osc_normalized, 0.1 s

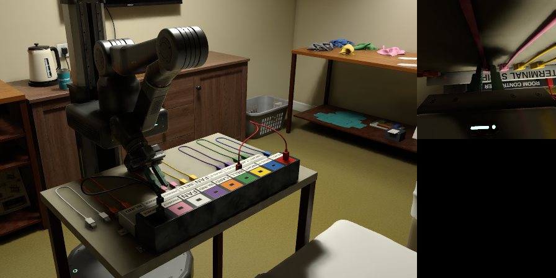R 412 -83 16, 82 0 -58, -1 100 0, 15. Base. Camera 1253 -632 566, -70 61 -38, 66 75 0

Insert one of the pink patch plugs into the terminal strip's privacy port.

[-0.001, 0.001, 0.035, 0.000, 0.000, 0.000, 1.00, 0.000, 0.000, 0.000]
